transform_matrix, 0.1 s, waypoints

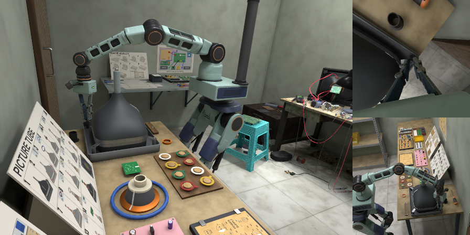R 684 -103 73, -1 0 -100, 73 -69 0, 15. Base. Camera 783 1049 480, -44 -83 -34, -89 45 6
matrix: 0.685 0.728 -0.005 0.684 0.728 -0.685 0.000 -0.103 -0.003 -0.004 -1.000 0.073; gripper: 0.015
base: 0.000 0.000 0.000

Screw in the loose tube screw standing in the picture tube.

matrix: 0.468 0.884 -0.004 0.685 0.884 -0.467 0.004 -0.103 0.002 -0.005 -1.000 0.072
